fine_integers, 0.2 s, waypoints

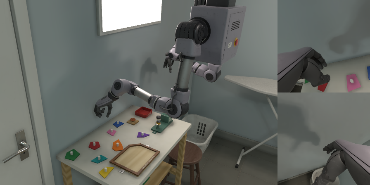R 480 -387 1079, 6 1 -100, 78 -62 4, 96, tips 15 -12 123, 26 105 124, 5 106 125, -16 106 122, -40 102 103. L 446 366 996, 1 0 -100, -88 -48 -1, 25, tips 15 -26 125, 22 -67 125, 5 -67 125, -11 -40 66, -27 -37 59. Base. Camera -421 1202 1671, 55 -73 -41, -80 -61 2
47991,-38697,107898,28128,13531,881,9600,1501,-1203,12307,2592,10541,12444,500,10633,12533,-1610,10617,12174,-3972,10202,10319,44642,36585,99633,-26951,15974,-116,2545,1524,-2631,12452,2222,-6662,12526,500,-6691,12538,-1128,-3982,6628,-2698,-3732,5947,0,0,0

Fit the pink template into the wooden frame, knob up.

47988,-38702,107892,28129,13535,883,9600,1499,-1202,12307,2592,10540,12445,500,10631,12533,-1610,10615,12175,-3972,10200,10320,44414,34821,97287,-25720,18072,-143,2529,1521,-2584,12458,2176,-6642,12578,500,-6690,12540,-1117,-3983,6618,-2677,-3730,5968,-1,13,0
